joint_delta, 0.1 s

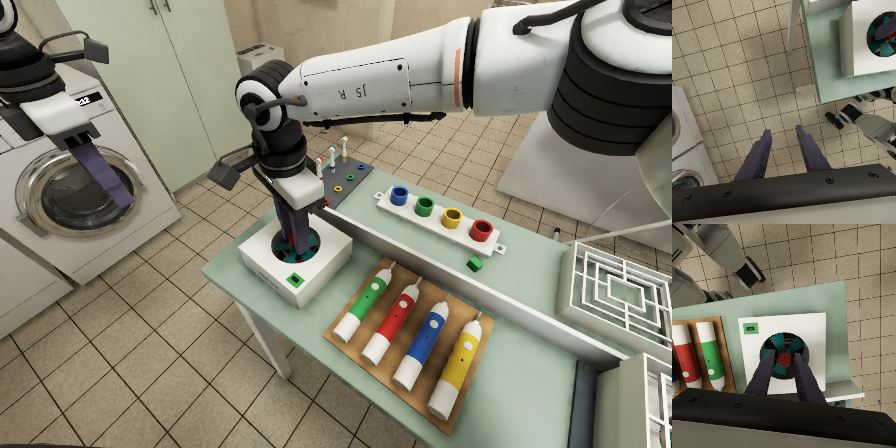R joints 107 -10 -114 68 -64 73 118, 456 99 922, 0 1 -100, 74 67 0, 33. L joints 122 62 -118 90 104 -90 -12, 475 400 1004, 0 0 -100, -59 -81 0, 45. Torso joints 356. Base. Camera 148 5 1322, 66 4 -75, 7 -100 0

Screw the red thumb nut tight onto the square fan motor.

R481507529498468522237500
